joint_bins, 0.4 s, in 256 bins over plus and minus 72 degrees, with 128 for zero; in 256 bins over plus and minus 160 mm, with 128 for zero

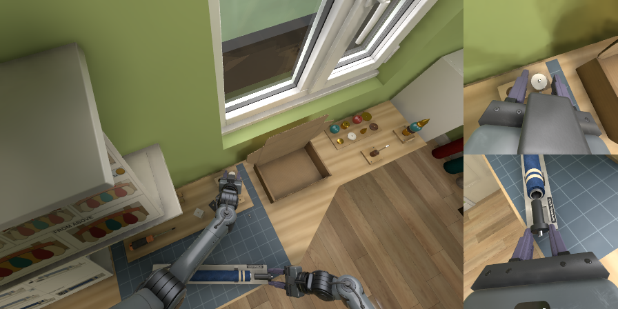R joints -39 26 -9 87 -53 -8 142, 53 -164 47, 0 71 -71, 100 -1 0, 33. L joints 1 -10 -33 57 26 -18 6, 475 -2 55, 70 -8 -71, -11 -99 0, 49. Torso joints 720. Base. Head 0 69. Camera 216 0 987, 36 0 -93, 0 -100 0

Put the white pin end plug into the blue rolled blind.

128 128 128 128 128 128 128 62 129 128 127 125 128 129 130 63 128 128 128 128 128 128
